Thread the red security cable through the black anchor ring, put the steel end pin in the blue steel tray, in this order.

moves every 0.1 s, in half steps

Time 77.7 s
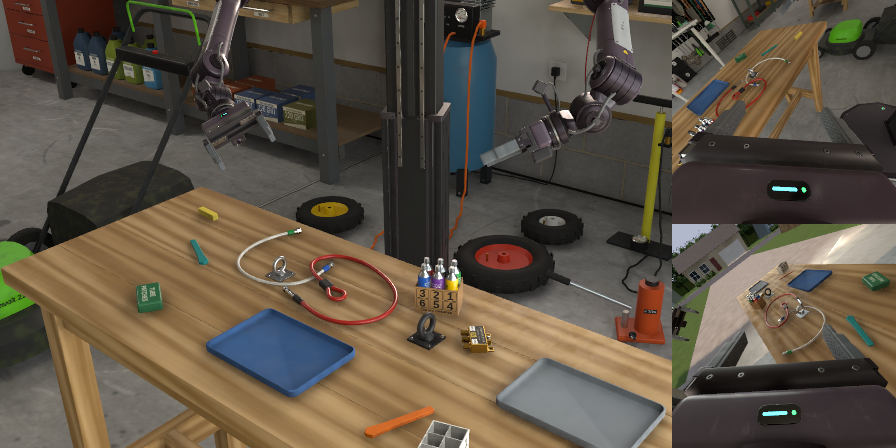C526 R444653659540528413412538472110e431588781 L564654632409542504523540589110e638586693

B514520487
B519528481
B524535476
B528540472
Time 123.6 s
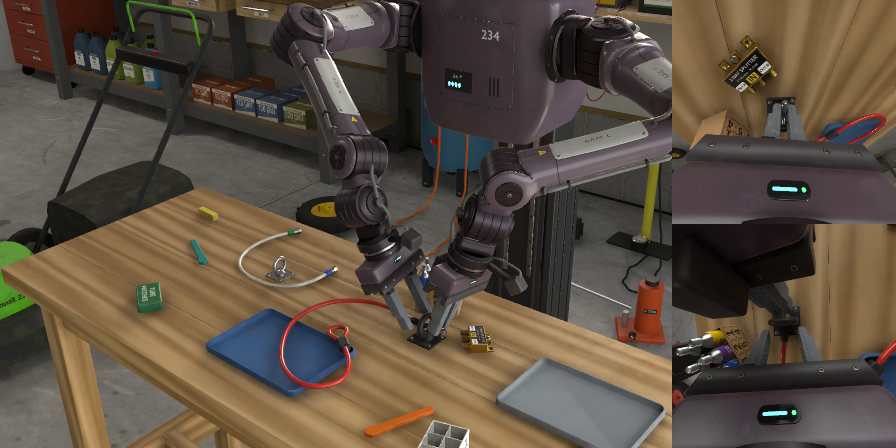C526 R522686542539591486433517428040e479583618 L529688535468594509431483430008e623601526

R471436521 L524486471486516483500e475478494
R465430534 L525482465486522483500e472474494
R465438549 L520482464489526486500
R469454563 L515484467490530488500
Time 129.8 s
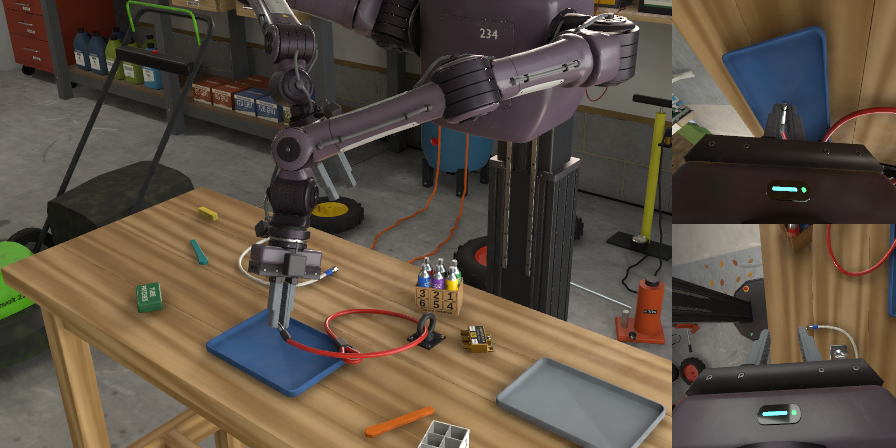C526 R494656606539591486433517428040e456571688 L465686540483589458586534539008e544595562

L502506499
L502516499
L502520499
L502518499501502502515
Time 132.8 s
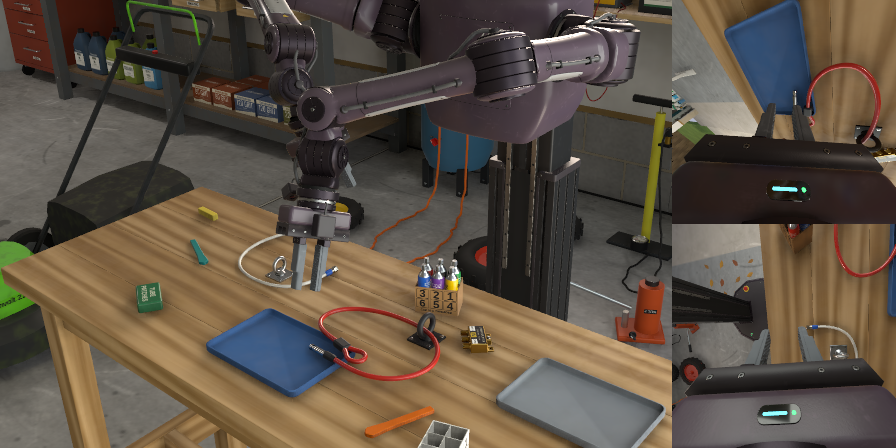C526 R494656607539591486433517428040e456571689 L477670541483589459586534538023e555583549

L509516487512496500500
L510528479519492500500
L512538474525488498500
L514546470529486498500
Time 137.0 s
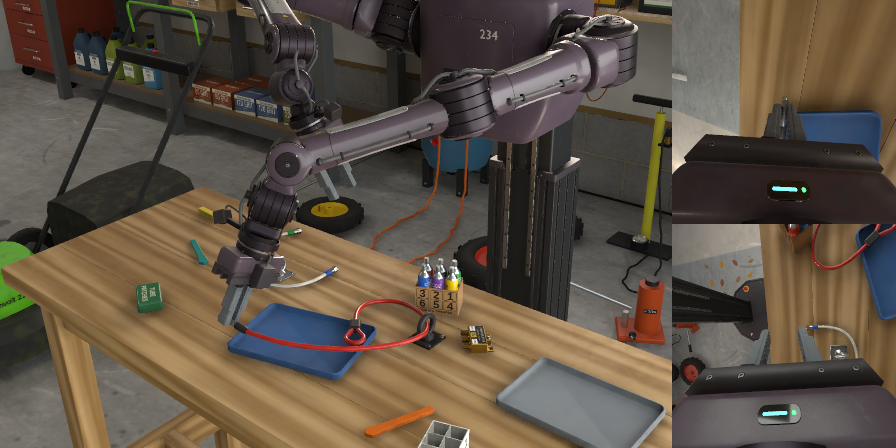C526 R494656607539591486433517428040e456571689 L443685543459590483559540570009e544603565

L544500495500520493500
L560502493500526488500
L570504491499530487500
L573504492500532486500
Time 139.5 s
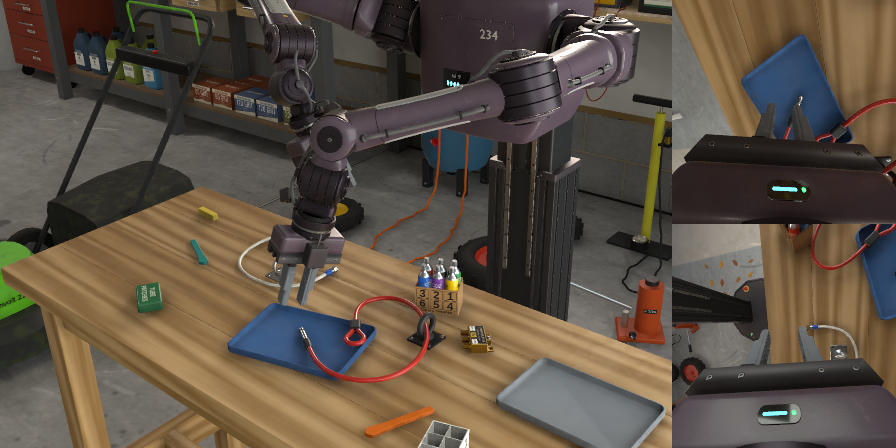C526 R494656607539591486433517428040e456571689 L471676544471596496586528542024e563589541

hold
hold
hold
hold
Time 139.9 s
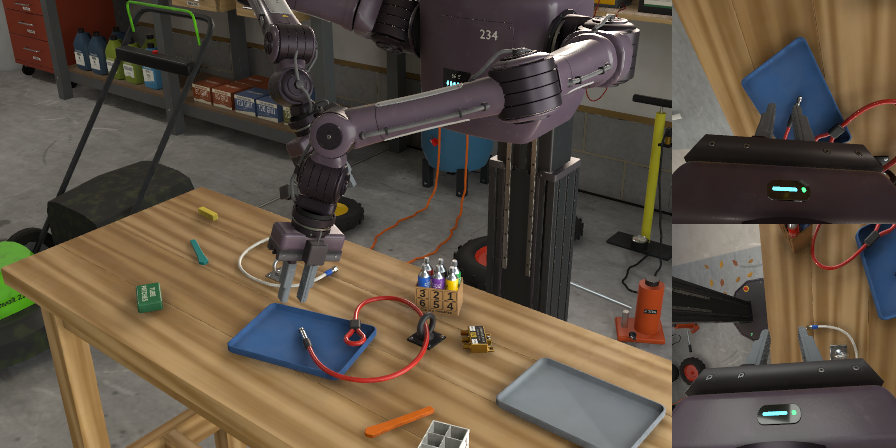C526 R494656607539591486433517428040e456571689 L471676545471596496586528542024e563589541

hold
hold
hold
hold
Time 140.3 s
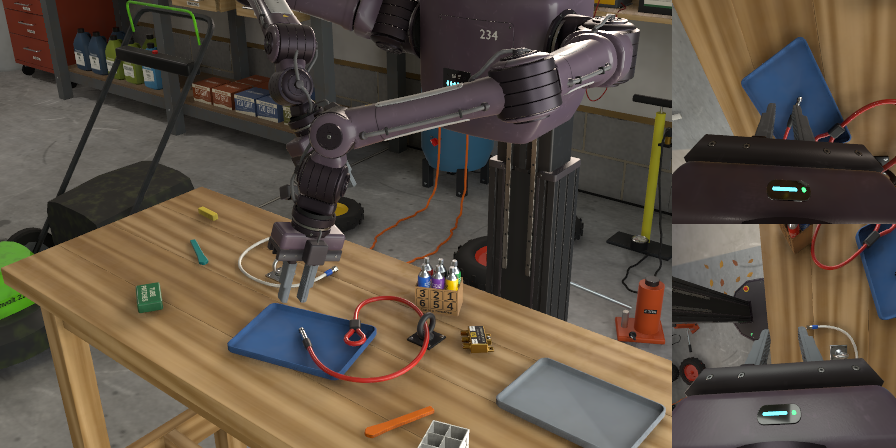C526 R494656607539591486433517428040e456571689 L471676545471596496586528542024e563589541

done
